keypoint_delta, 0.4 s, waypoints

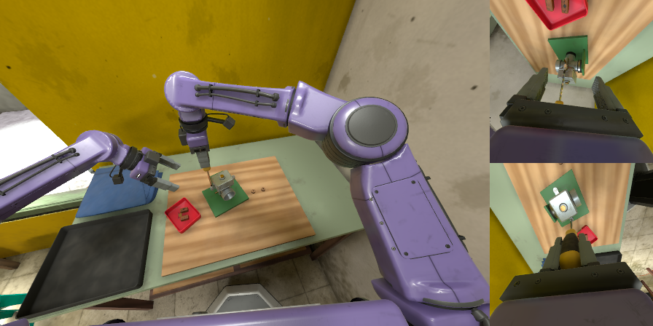R -127 369 352, 0 100 0, 24 0 -97, 30. L -240 443 343, 63 77 13, -21 0 98, 85. Base. Camera 642, 0 74 67, 100 0 0

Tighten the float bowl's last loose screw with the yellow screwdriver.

R499502502528501464474500534 L500500500
